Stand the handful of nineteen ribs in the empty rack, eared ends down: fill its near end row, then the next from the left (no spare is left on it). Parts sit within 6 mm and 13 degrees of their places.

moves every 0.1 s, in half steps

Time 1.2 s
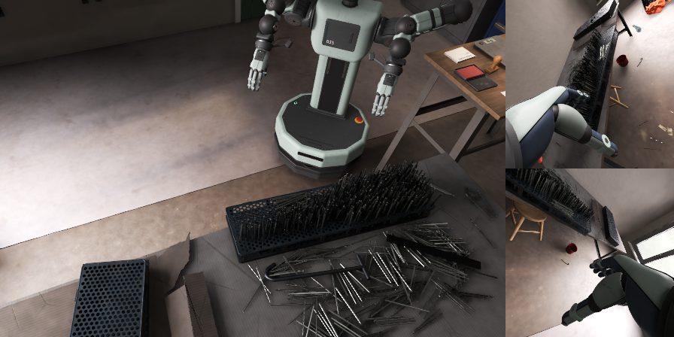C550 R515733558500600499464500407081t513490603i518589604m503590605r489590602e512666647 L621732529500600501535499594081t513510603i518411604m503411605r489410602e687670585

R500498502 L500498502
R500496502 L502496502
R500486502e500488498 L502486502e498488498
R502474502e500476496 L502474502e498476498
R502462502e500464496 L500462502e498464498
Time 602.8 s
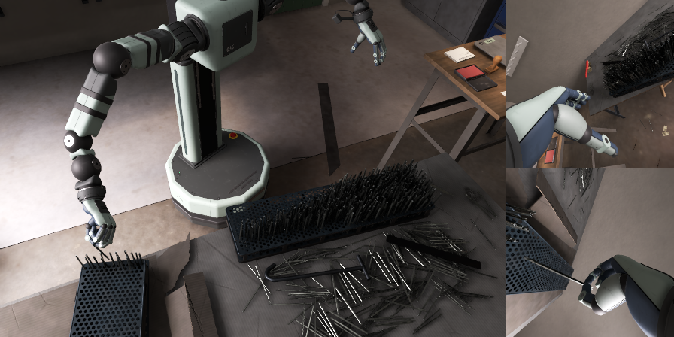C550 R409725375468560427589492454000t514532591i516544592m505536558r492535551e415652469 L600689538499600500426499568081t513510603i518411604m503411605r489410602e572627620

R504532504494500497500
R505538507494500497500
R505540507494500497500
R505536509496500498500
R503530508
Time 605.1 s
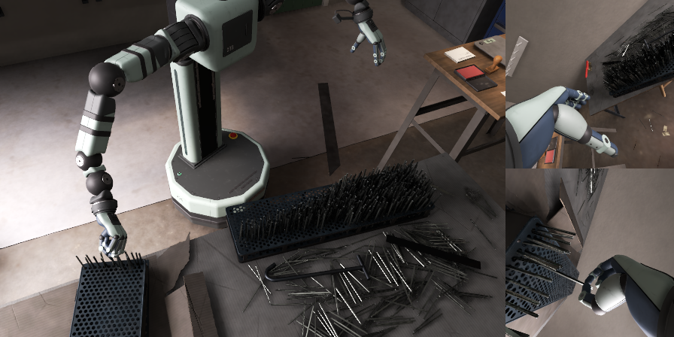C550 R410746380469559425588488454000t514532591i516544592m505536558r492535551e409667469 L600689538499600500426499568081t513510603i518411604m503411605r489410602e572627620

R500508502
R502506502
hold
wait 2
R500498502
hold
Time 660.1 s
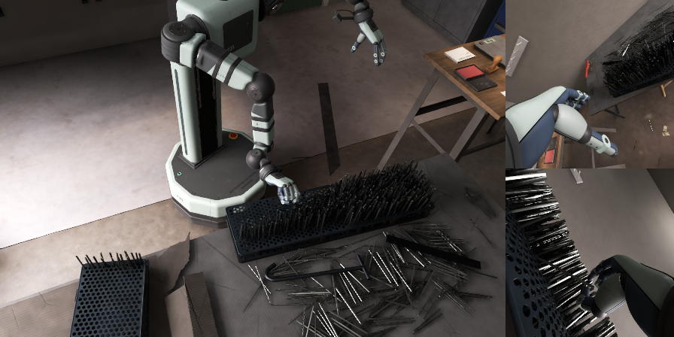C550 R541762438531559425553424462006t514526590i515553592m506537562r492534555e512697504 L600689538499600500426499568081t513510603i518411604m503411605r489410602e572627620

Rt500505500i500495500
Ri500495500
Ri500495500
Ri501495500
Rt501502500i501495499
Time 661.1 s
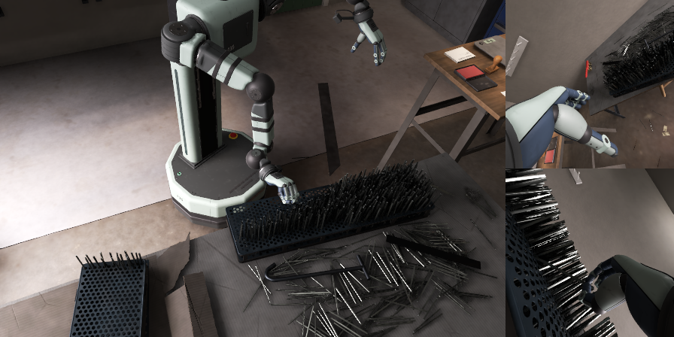C550 R541762438531559426553424462000t515532590i516545592m506537562r492534555e512697504 L600689538499600500426499568081t513510603i518411604m503411605r489410602e572627620

Rt500502499r500500497
Rm500500497
Rt500502499m500500497r500500498
Ri500497498r500501498
hold
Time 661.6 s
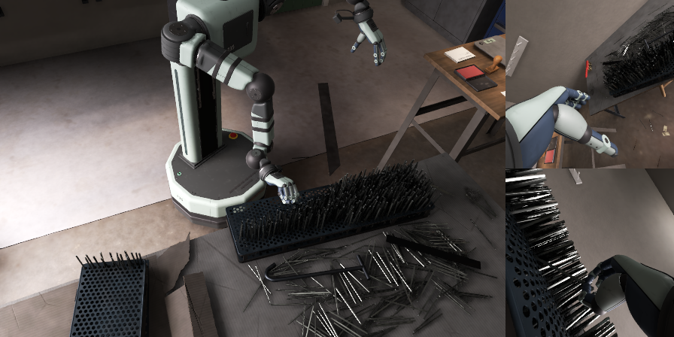C550 R541762438531559426553424462000t515532590i516545592m506537557r492534551e512697504 L600689538499600500426499568081t513510603i518411604m503411605r489410602e572627620

R500496502498502504500
R502494504495502508500e504486500
R503490506495502512500
R505488507495504514500e506478501
R507486507492504515500e506478501
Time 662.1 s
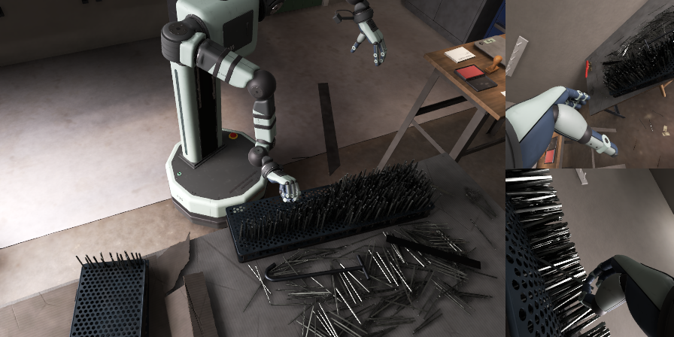C550 R542761439525559423558427464000t514532590i516544592m506537557r492535550e513694504 L600689538499600500426499568081t513510603i518411604m503411605r489410602e572627620

R505486507492504515500e504480498
R505488507492504515500e504480500
R507488509492504515500e504484502
R509490509494504516500e504484502
R509490509494504516500e504484502
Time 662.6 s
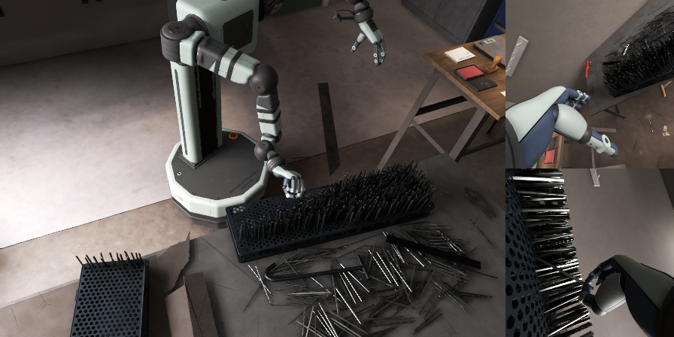C550 R544758441514556418567434466000t514532590i516544592m506537557r492535550e514689504 L600689538499600500426499568081t513510603i518411604m503411605r489410602e572627620

R509488507493504513500e504484502
R507490507493504513500e502488500
R507490507494502516500e502486500
R510490505494502516500e502486500
R509492507494502516500e502486500
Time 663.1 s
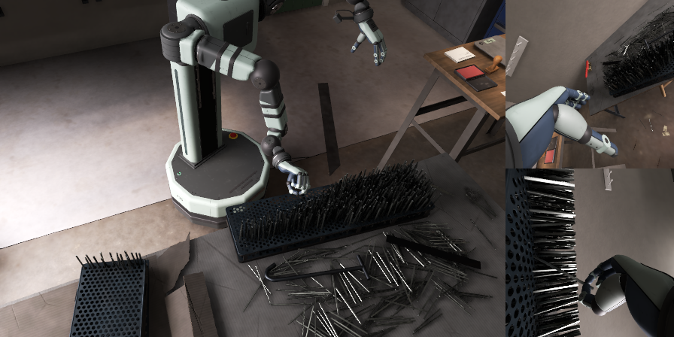C550 R547755442504552415574442468000t514532590i516544592m506537557r492535550e515685505 L600689538499600500426499568081t513510603i518411604m503411605r489410602e572627620

R510492505496502516500e502488502
R510492503496502516500e500486498
R512492505496502516500e500488498
R512492505496502516500e500488498
R512490503496500516500e500486498
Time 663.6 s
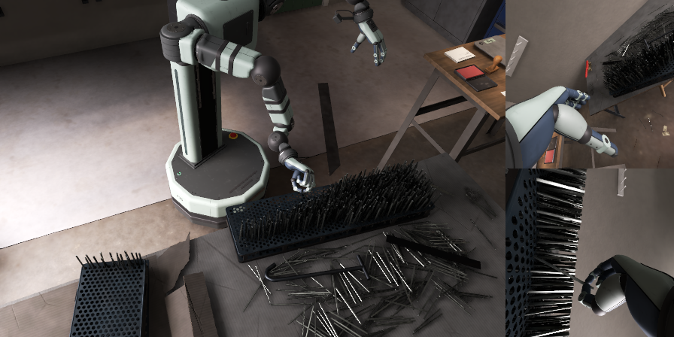C550 R550754443495549413582452468000t514532591i516544592m506537557r492535550e515682505 L600689538499600500426499568081t513510603i518411604m503411605r489410602e572627620

R512492503496500516500e500488498
R512494503496502516500e500492498
R512494505496502518500e500494500
R512494505496502518500e500496500
R512496505496502516500e502498502
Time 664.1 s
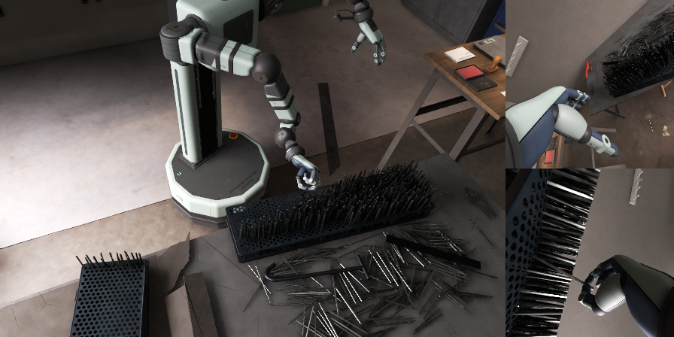C550 R554752444486545412588464468000t514532591i516544592m506537557r492535550e515679505 L600689538499600500426499568081t513510603i518411604m503411605r489410602e572627620

R512496503496502516500
R514494503496500516500e500498498
R514496503496500516500e498504498
R512496503496502516500e500504500
R512498505496502516500e502506504
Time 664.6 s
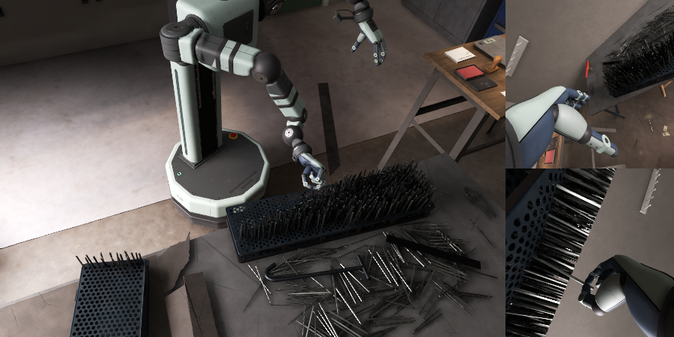C550 R557751445479539410592476468000t514532591i516544592m506537557r492535550e516679505 L600689538499600500427499568081t513510603i518411604m503411605r489410602e572627620

R510498505499502512500e500506500
R508498503499500510500e496510496
Re497506494
hold
R496500502500500500500e497508494
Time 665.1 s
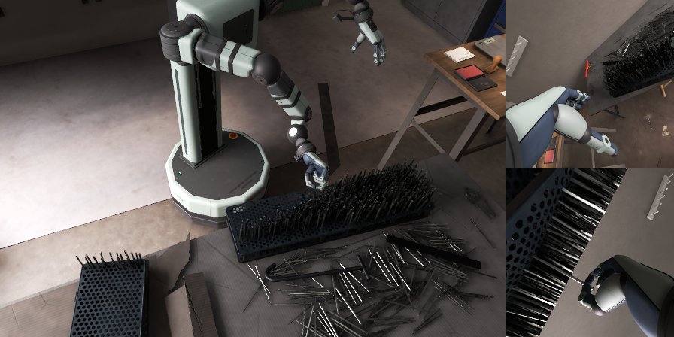C550 R559751445475536410593483468000t514532591i516544592m506537557r492535550e515680504 L600689538499600500426499568081t513510603i518411604m503411605r489410602e573627620

R498496500e495506489
Re495506489
R498498500
hold
Ri500498500
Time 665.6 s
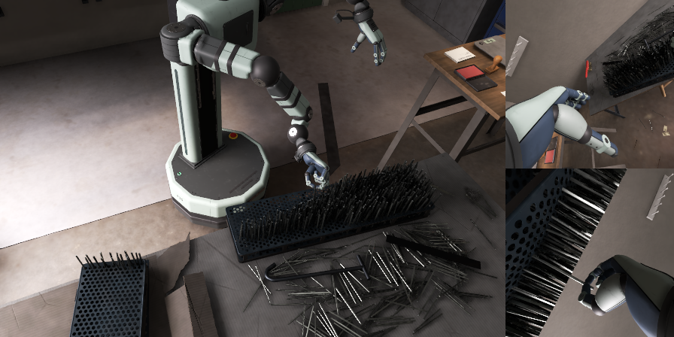C550 R559751445475536410593483467000t514532591i516544592m506537557r492535550e515681503 L600689538499600500426499568081t513510603i518411604m503411605r489410602e572627620

hold
R496496500
R494494499
R494490499e495496489
R496490500e494496483
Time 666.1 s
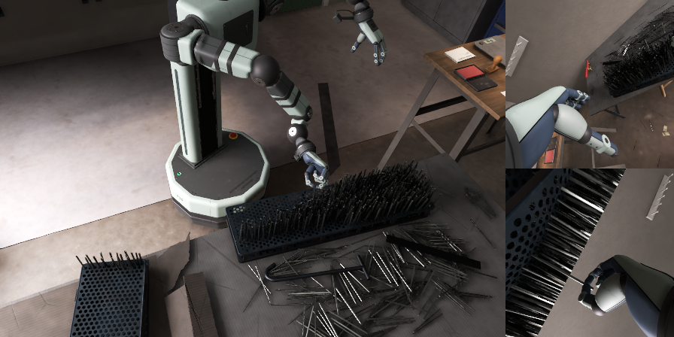C550 R559750446475536410593483467000t514532591i516544592m506537557r492535550e514680502 L600689538499600500426499568081t513510603i518411604m503411605r489410602e572627620

R496488500
R498490502
R498488502
R496486502
R496484504t501504498
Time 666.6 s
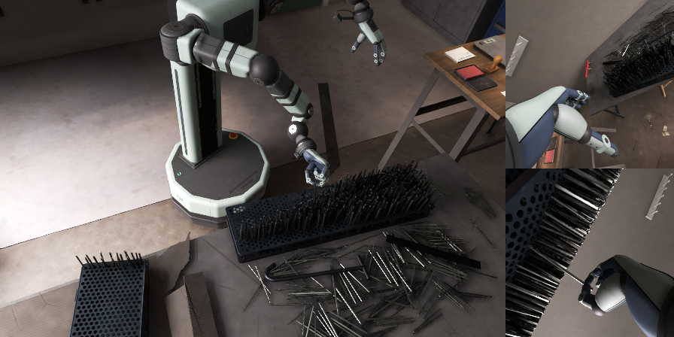C550 R559747446475536410593483467000t514532591i516544592m506537557r492535550e514678500 L600689538499600500426499568081t513510603i518411604m503411605r489410602e573627620

R496484504
R496484504
R496486504
hold
R496496502
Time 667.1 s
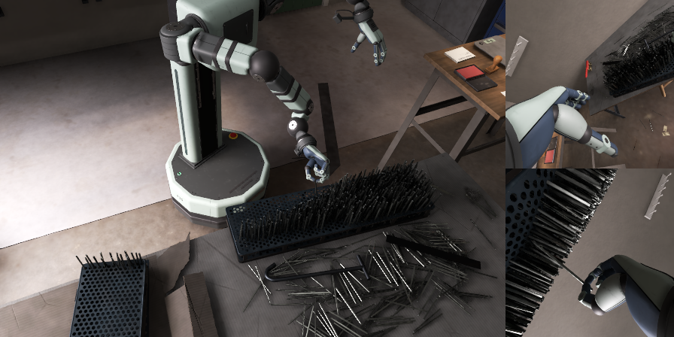C550 R558744446475536410593483467000t515532590i516544592m506537557r492535550e514675500 L600689538499600500426499568081t513510603i518411604m503411605r489410602e572627620

hold
hold
hold
R493484507
R486470517
R478456524500502502500
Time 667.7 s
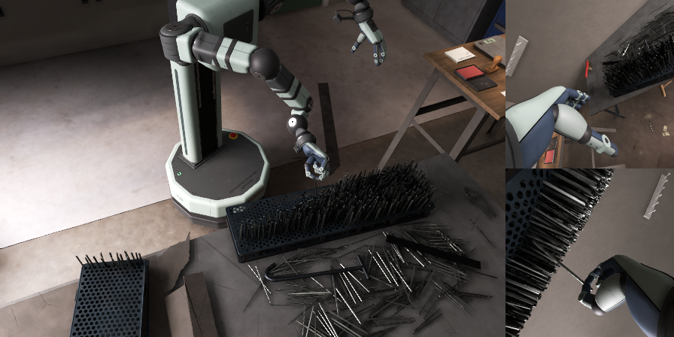C550 R557741448475536410593483467000t515532590i516544592m506537557r492535550e513672500 L600689538499600500426499568081t513510603i518411604m503411605r489410602e572627620

R469450527t500503498i501497498
R458446518502504502500e496440516
R443448506502504502500e495430526
R423450488502504504500e490426525
R408456473501506506500e483430514
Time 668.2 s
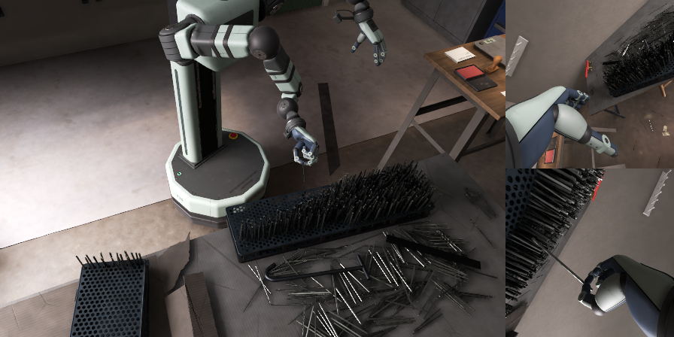C550 R545728451472537411593486465000t515532590i516544592m506537557r492535550e512655504 L600689538499600500426499568081t513510603i518411604m503411605r489410602e572627620

R399462462501508506500e476440500
R398468458502506504500e476448500
R398474454502504504500e473458487
R398478452502506504500e469468471
R400488450
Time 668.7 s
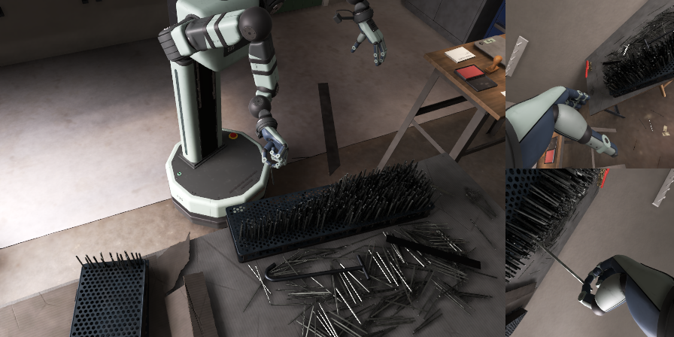C550 R519720440467536413592490461000t515532590i516544592m506537557r492535550e505642502 L600689538499600500426499568081t513510603i518411604m503411605r489410602e572627620

R401496448502504502500
R401500446e473492463
R401500444502502502500e469492463
R403500446502502502500
R403502446502504502500
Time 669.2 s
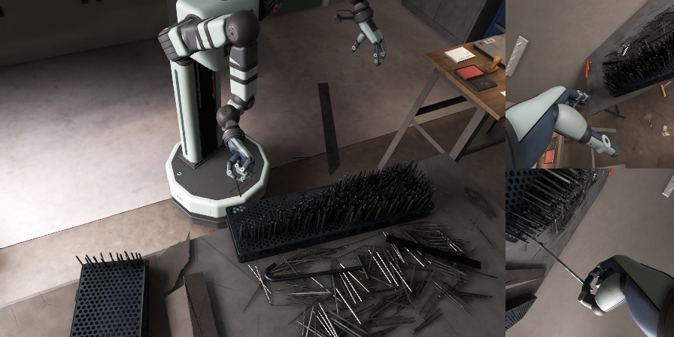C550 R494720426464537414591493459000t515532590i516544592m506537557r492535550e496640491 L600689538499600500426499568081t513510603i518411604m503411605r489410602e572627620

R409504449
R416506454502502500500e460482476
R420504458502502500500e508504505
R424500458502502502500e556540524
R424500458502502502500e571578515
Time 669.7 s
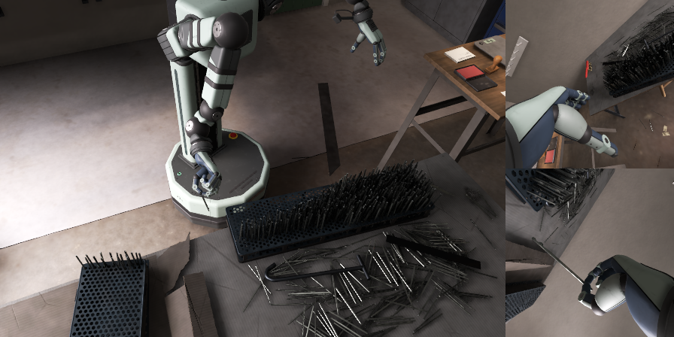C550 R471721413462537415590495457000t515532590i516544592m506537557r492535550e492640487 L600689538499600500426499568081t513510603i518411604m503411605r489410602e572627620

R418498452500502500500e559606494
R407500447500504498500e533626469
R403500442500502500500e503626452
R401498444500502500500
R401498444500502502500
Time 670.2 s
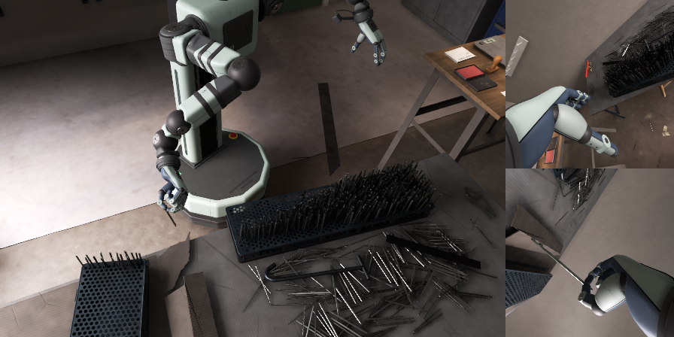C550 R448722399460537416590496456000t515532590i516544592m506537557r492535550e498670479 L600689538499600500427499568081t513510603i518411604m503411605r489410602e572627620

R401498446
R401500446500502502500
R401500446
R401500444502504502500
R405500446
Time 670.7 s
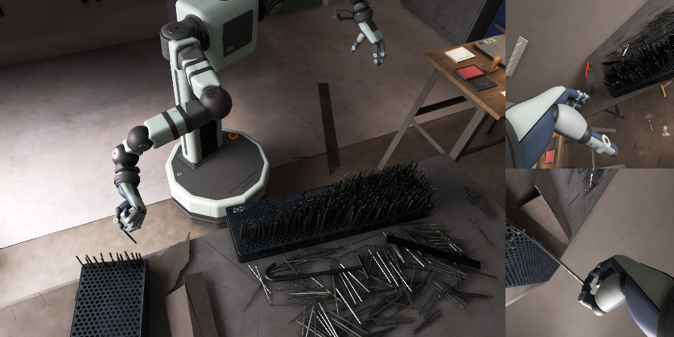C550 R423722384458537417589499454000t515532590i516544592m506537557r492535550e478682465 L600689538499600500426499568081t513510603i518411604m503411605r489410602e572627620

R414500453
R429500463
R452498475500502502500
R473496487i500498499
R488496495
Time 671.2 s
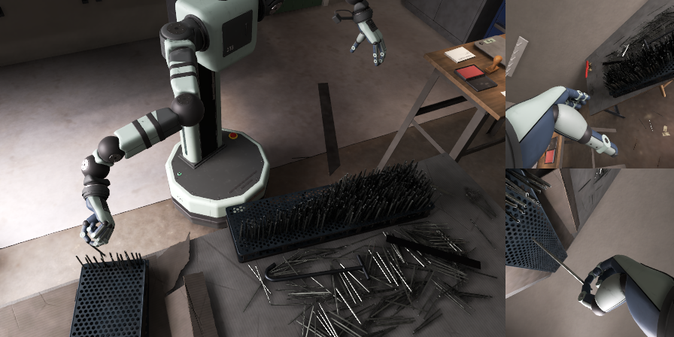C550 R407723375456537418588500453000t515532590i516544592m506537557r492535550e461683459 L600689538499600500426499568081t513510603i518411604m503411605r489410602e572627620

R492498497
hold
hold
hold
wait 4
R500496504
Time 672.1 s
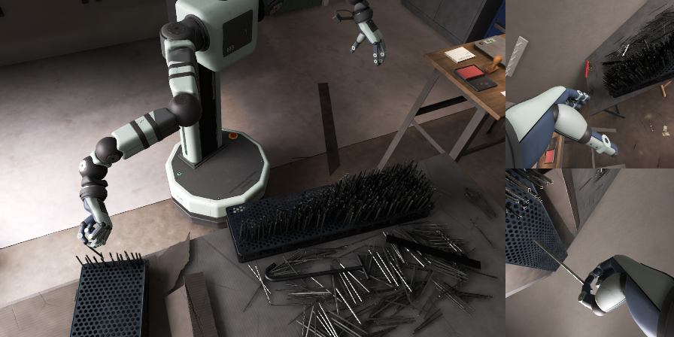C550 R406723374456537418588500453000t514532590i516544592m506537557r492535550e460683459 L600689538499600500426499568081t513510603i518411604m503411605r489410602e572627620

R502496504
hold
hold
hold
R502506504498500500500
R504518504496500502500
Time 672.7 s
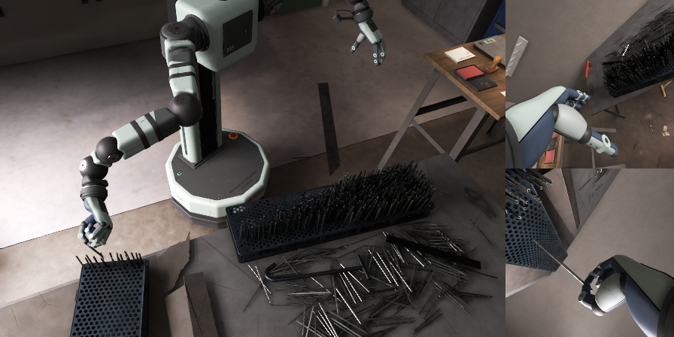C550 R406723375456537418588500453000t514532590i516544592m506537557r492535550e460683459 L600689538499600500426499568081t513510603i518411604m503411605r489410602e572627620

R505528507494500503500
R507536507492500503500
R507542509492500503500
R507544511492500503500
R505540511494500503500
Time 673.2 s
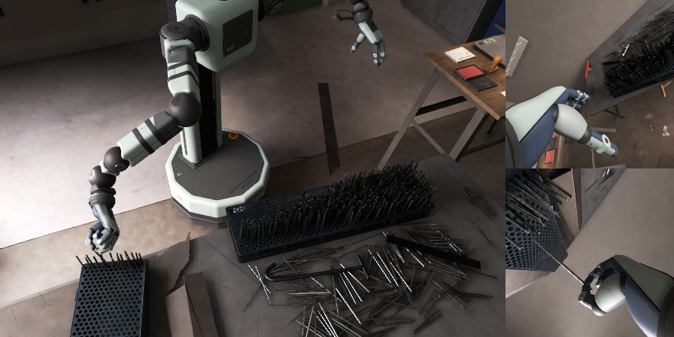C550 R408733376455530416588499453000t514532590i516544592m506537557r492535550e460683459 L600689538499600500426499568081t513510603i518411604m503411605r489410602e572627620

R505534511496500502500
R505530511498500502500
R505530511
R505528511
R503524512
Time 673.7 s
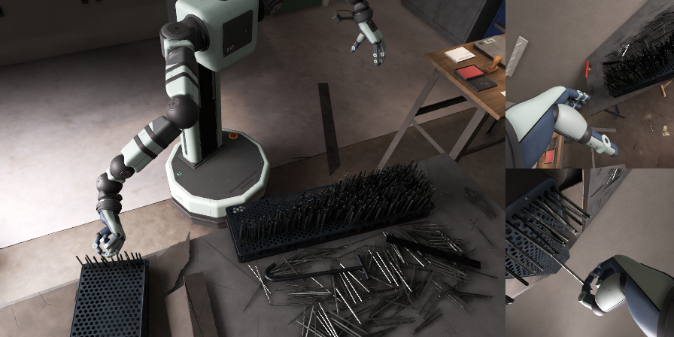C550 R409742378455527415588499453000t514532590i516544592m506537557r492535550e458685459 L600689538499600500426499568081t513510603i518411604m503411605r489410602e572627620

R503518510498500500500
R501512508
R502506504
hold
hold
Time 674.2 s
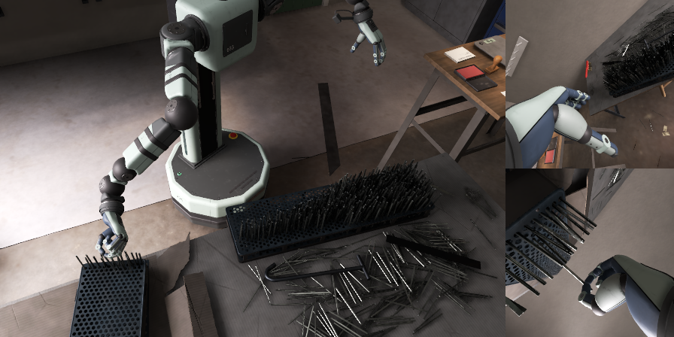C550 R409745379455526415588499453000t514532590i516544592m506537557r492535550e457686459 L600689538499600500426499568081t513510603i518411604m503411605r489410602e572627620

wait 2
R497502512
R496506518
R497506512
R500504500
R501504494
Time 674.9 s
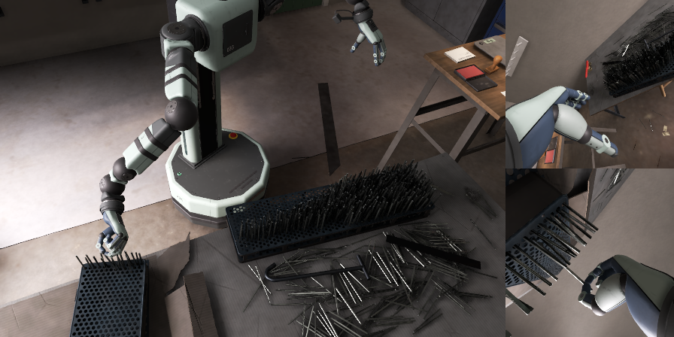C550 R409746381455526415588499453000t514532590i516544592m506537557r492535550e457687459 L600689538499600500426499568081t513510603i518411604m503411605r489410602e572627620

R501504494
R500504496
R500504502
hold
hold
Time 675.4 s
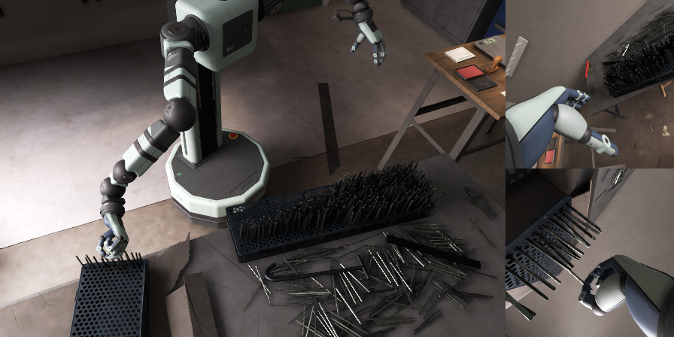C550 R409748380455526415588499453000t514532590i516544592m506537557r492535550e456688459 L600689538499600500426499568081t513510603i518411604m503411605r489410602e572627620

R500498502
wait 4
R500498504500500502500
hold
R502498502500500502500
R502498502500500502500
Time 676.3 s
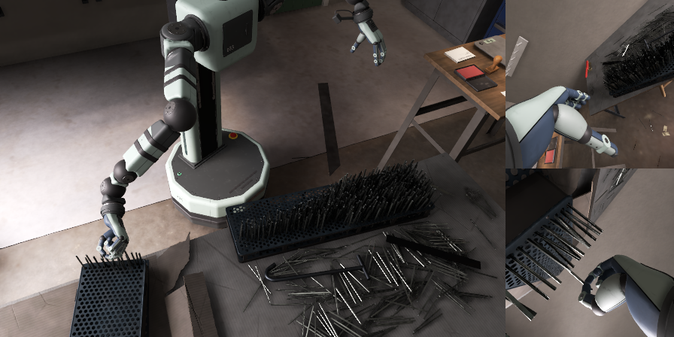C550 R409748380454526415588500453000t514532590i516544592m506537557r492535550e456688459 L600689538499600500426499568081t513510603i518411604m503411605r489410602e572627620

R502498502500500502500
R502498504500500502500
R502498504500500502500
R500500502500500502500
R500504502
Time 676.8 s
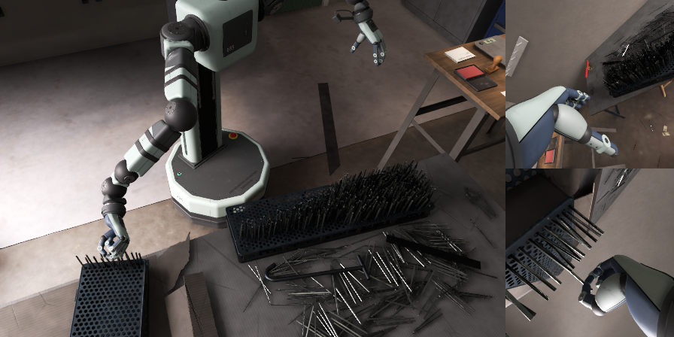C550 R409748380454525415588502453000t514532590i516544592m506537557r492535550e457688459 L600689538499600500426499568081t513510603i518411604m503411605r489410602e572627620

R500508504
R502510504
R502510504
R500508504
R498504504500498502500
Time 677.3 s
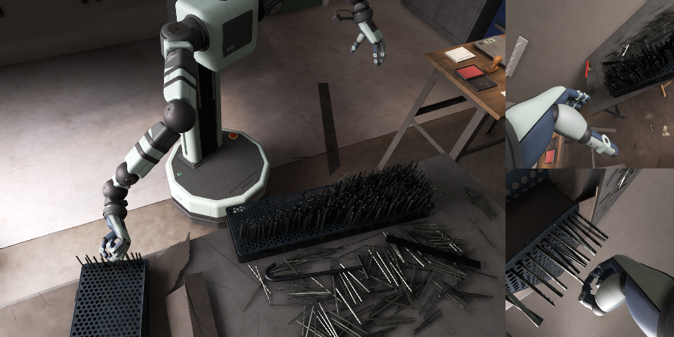C550 R409751380454525415588502453000t514532590i516544592m506537557r492535550e456689459 L600689538499600500426499568081t513510603i518411604m503411605r489410602e572627620

R500502504
R500500502500500500500
hold
hold
hold
R501500506496500500500
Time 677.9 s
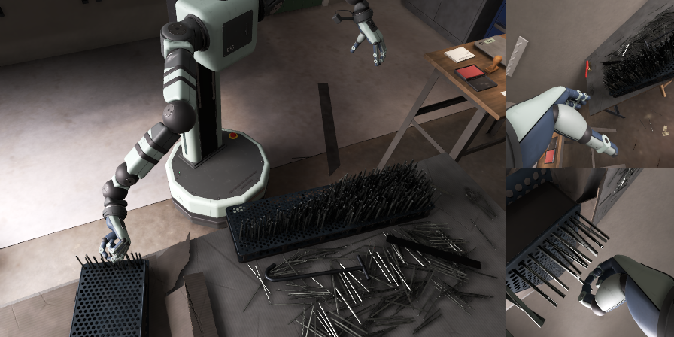C550 R409752380454525415588502453000t514532590i516544592m506537557r492535550e455690459 L600689538499600500426499568081t513510603i518411604m503411605r489410602e572627620

R503504508494500501500
R501508510492500501500
R501508510490500501500
R501508510490500501500
R501506508492500501500
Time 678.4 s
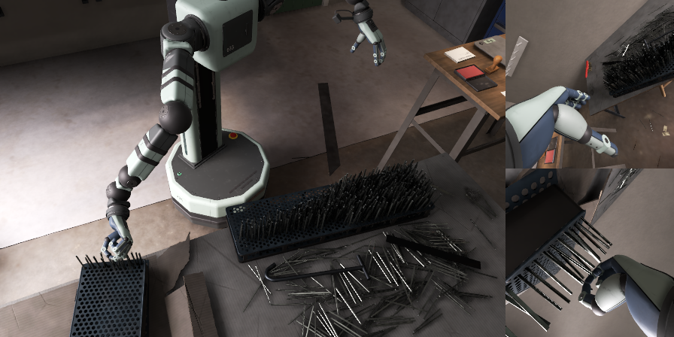C550 R410754382454518413588499453000t514532590i516544592m506537557r492535550e453690459 L600689538499600500426499568081t513510603i518411604m503411605r489410602e572627620

R501506508494500501500
R501504508494500499500
R501502506
R500500504498500500500
R500500502
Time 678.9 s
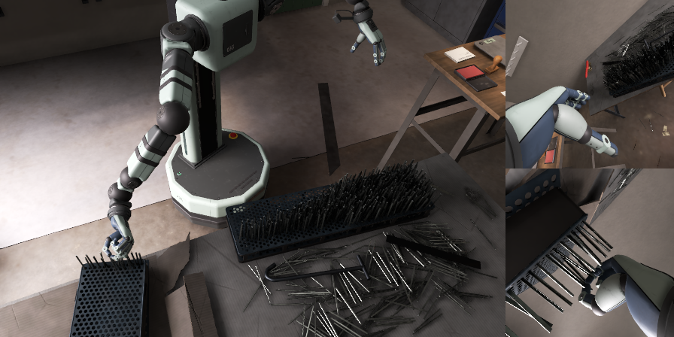C550 R410755383454515413588497453000t514532590i516544592m506537557r492535550e451691459 L600689538499600500426499568081t513510603i518411604m503411605r489410602e572627620

hold
hold
Rt501505498i500497499m500500501r500500501
R498500500t502508496i501493497
Rt503513492i503489493m500500499r500500499
R498498502t502512493i502490493
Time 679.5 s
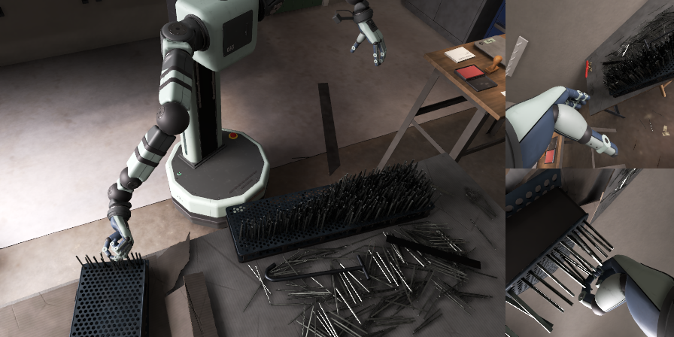C550 R410755383454515412588497453000t514532591i516544592m506537557r492535551e451691459 L600689538499600500426499568081t513510603i518411604m503411605r489410602e572627620

Rt501504498i501497498m500500499r500500499
Rt500499500i500501500m500500501r500500501
R500500502
Rt499498500i499502500
Rt500498500
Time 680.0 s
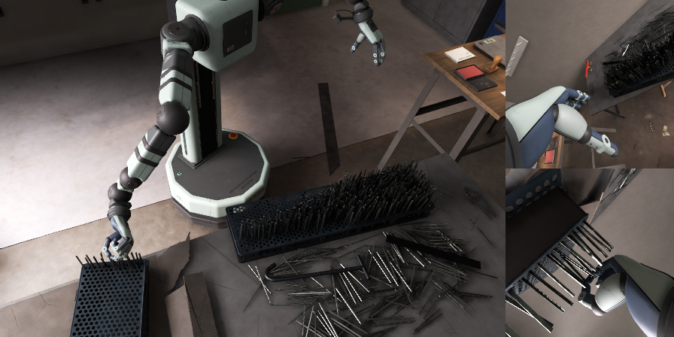C550 R410755383454515413588497453000t515531591i516545592m506537557r492535551e451691459 L600689538499600500426499568081t513510603i518411604m503411605r489410602e572627620

Rt500496500i500504500
Rt500493500i499509499m500500501r500500501
Rt500494500i499511499m500499503r500499503
Rt500497500i499508499m500500504
Ri499502500r500499503
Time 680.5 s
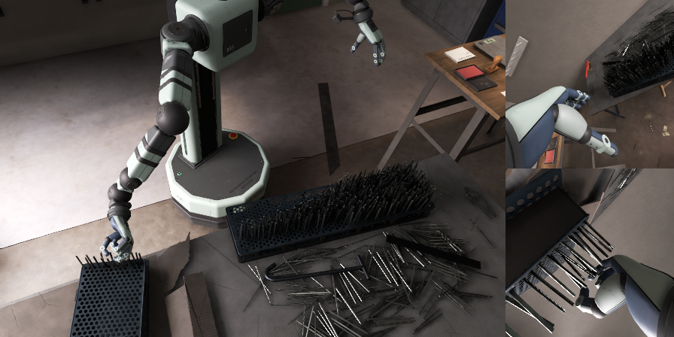C550 R410755383454515413588497453009t514524591i515556591m506536560r492534553e451691459 L600689538499600500426499568081t513510603i518411604m503411605r489410602e572627620

Ri500498500m499500502r500500502
hold
R500494502m500500501
R500490502m500500501
R500484502
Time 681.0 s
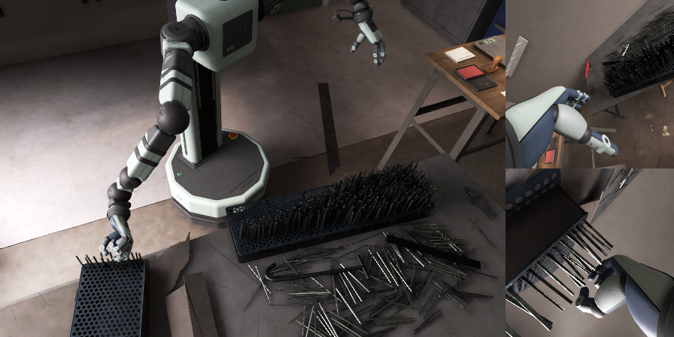C550 R409754383454515413588497453008t514525591i515554591m505536562r492534555e451691459 L600689538499600500426499568081t513510603i518411604m503411605r489410602e572627620

R500480502
R500484502
hold
hold
hold
R501482508t500496500i500504500
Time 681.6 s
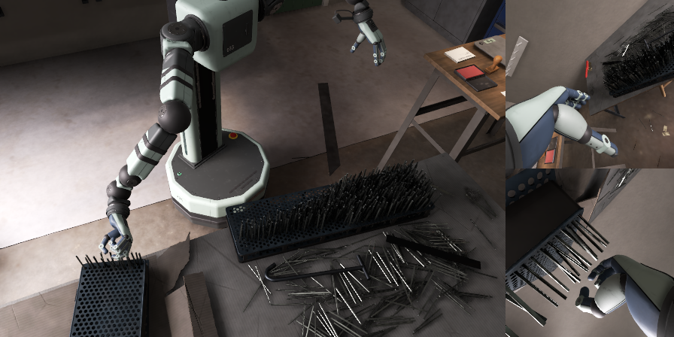C550 R410752383454515413588497453008t514525591i515554591m505536562r492534555e452689459 L600689538499600500426499568081t513510603i518411604m503411605r489410602e572627620

R505464515t499493500i499507500
R508444523504498496500
R505430529509498493500
R495426532517498488500
R487432531522496484500
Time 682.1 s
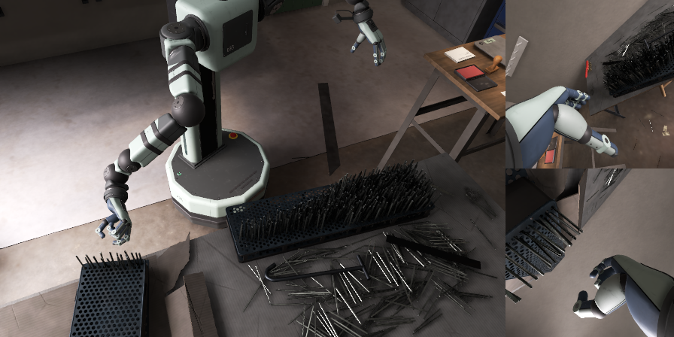C550 R410739389456523413589496454018t514518590i514561591m505536562r492534555e464684460 L600689538499600500426499568081t513510603i518411604m503411605r489410602e572627620

R488446525522496482500
R492456519518496484500
R492470515513496489500
R495480510509498495500
R497490506
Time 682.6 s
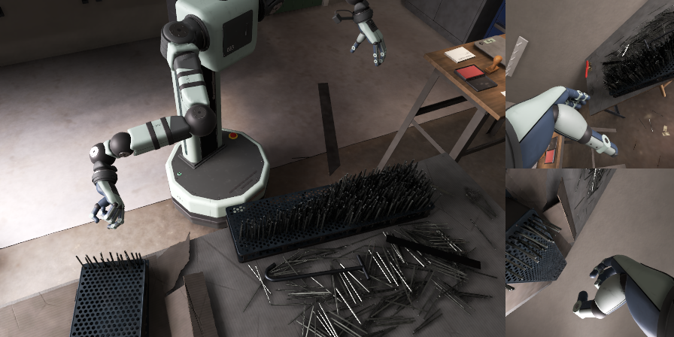C550 R409730393463542417590493456018t513518591i514561591m505536562r492534555e469697464 L600689538499600500426499568081t513510603i518411604m503411605r489410602e572627620

hold
hold
hold
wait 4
R500496502500500498500
hold
